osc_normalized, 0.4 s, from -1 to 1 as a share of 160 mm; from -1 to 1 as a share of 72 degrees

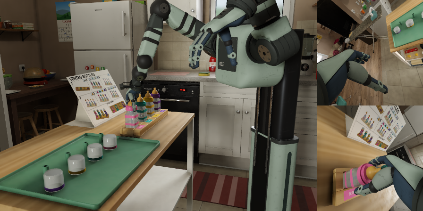R 453 -320 129, 0 0 -100, 14 -99 0, 73, tips 13 -3 104, 20 82 105, 6 82 105, -9 34 55. L 386 409 395, 0 0 -100, -100 0 0, 81, tips 13 10 103, 18 -89 104, 3 -90 105, -11 -90 102. Base. Camera 667 977 442, -25 -94 -23, -96 26 -1

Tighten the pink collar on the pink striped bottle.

[0.000, -0.001, -0.002, 0.001, 0.001, 0.564, -0.81, 0.000, 0.000, 0.000, 0.000, 0.000, 0.000, 0.000, 0.000, 0.000, 0.000, 0.000, 0.000, 0.000, 0.000, 0.000, 0.000, 0.000, 0.000, -1.00, 0.000, 0.000, 0.000, 0.000, 0.000, 0.000, 0.000, 0.000, 0.000, 0.000, 0.000, 0.000, 0.000, 0.000, 0.000]
